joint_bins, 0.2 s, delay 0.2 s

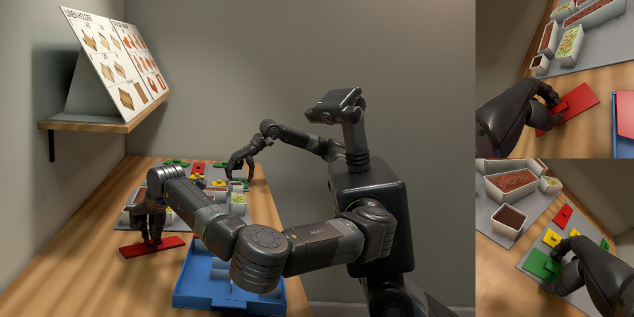R joints 112 93 -78 118 91 -70 13, 452 -404 883, 0 0 -100, 97 23 0, 54, tips 15 11 125, 24 81 126, 6 79 126, -10 41 66, -21 39 59. L joints 109 46 -80 89 96 -66 -6, 613 169 873, 0 0 -100, -66 75 0, 17, tips 15 -30 125, 24 -62 126, 6 -62 126, -10 -40 66, -21 -39 59. Torso joints 124. Base. Camera 306 1130 1365, 10 -96 -25, -99 -12 7

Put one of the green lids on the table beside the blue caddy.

128 128 128 128 128 128 128 105 128 130 128 128 125 128 128 125 128 128 128 128 128 128 128 128 128 128 128 128 128 128 0 129 124 126 127 128 127 128 128 126 128 128 128 128 128 128 128 128 128 128
